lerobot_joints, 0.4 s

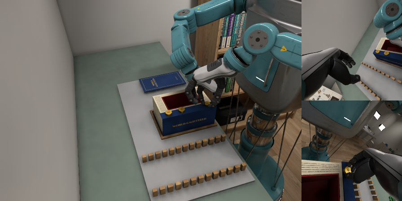R joints 82 7 -88 78 113 -76 -76, 372 58 129, 0 1 -100, -79 61 0, 13, tips 13 32 124, 25 62 126, 6 57 124. L joints 113 62 -92 115 85 -66 31, 484 228 311, 0 0 -100, -90 43 0, 35, tips 16 -22 124, 24 -72 126, 7 -72 125. Torso joints 360. Base. Camera 756 698 748, -18 -75 -64, -96 28 -5
{"right_j1.pos": 82.2, "right_j2.pos": 7.1, "right_j3.pos": -88.4, "right_j4.pos": 78.3, "right_j5.pos": 113.3, "right_j6.pos": -76.2, "right_j7.pos": -76.4, "right_grip.pos": 14, "right_thumb_x.pos": 12.8, "right_thumb_y.pos": 31.8, "right_thumb_z.pos": 123.6, "right_index_x.pos": 24.7, "right_index_y.pos": 62.3, "right_index_z.pos": 126.0, "right_middle_x.pos": 5.6, "right_middle_y.pos": 57.4, "right_middle_z.pos": 123.9, "left_j1.pos": 112.6, "left_j2.pos": 61.9, "left_j3.pos": -92.2, "left_j4.pos": 115.1, "left_j5.pos": 84.9, "left_j6.pos": -65.9, "left_j7.pos": 31.2, "left_grip.pos": 37, "left_thumb_x.pos": 15.5, "left_thumb_y.pos": -21.7, "left_thumb_z.pos": 124.3, "left_index_x.pos": 23.8, "left_index_y.pos": -71.6, "left_index_z.pos": 125.7, "left_middle_x.pos": 6.6, "left_middle_y.pos": -72.0, "left_middle_z.pos": 125.4, "t1.pos": 359.5, "forward.pos": 0.0, "left.pos": 0.0, "turn_left.pos": 0.0}

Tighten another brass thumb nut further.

{"right_j1.pos": 82.0, "right_j2.pos": 9.1, "right_j3.pos": -88.8, "right_j4.pos": 81.5, "right_j5.pos": 112.2, "right_j6.pos": -73.2, "right_j7.pos": -71.7, "right_grip.pos": 0, "right_thumb_x.pos": 22.4, "right_thumb_y.pos": 58.4, "right_thumb_z.pos": 113.0, "right_index_x.pos": 20.6, "right_index_y.pos": 44.1, "right_index_z.pos": 119.6, "right_middle_x.pos": 5.9, "right_middle_y.pos": 50.3, "right_middle_z.pos": 120.5, "left_j1.pos": 112.7, "left_j2.pos": 61.9, "left_j3.pos": -92.2, "left_j4.pos": 115.3, "left_j5.pos": 84.8, "left_j6.pos": -66.0, "left_j7.pos": 31.4, "left_grip.pos": 37, "left_thumb_x.pos": 15.3, "left_thumb_y.pos": -21.4, "left_thumb_z.pos": 124.3, "left_index_x.pos": 23.8, "left_index_y.pos": -71.5, "left_index_z.pos": 125.7, "left_middle_x.pos": 6.6, "left_middle_y.pos": -72.0, "left_middle_z.pos": 125.4, "t1.pos": 359.5, "forward.pos": 0.0, "left.pos": 0.0, "turn_left.pos": 0.0}
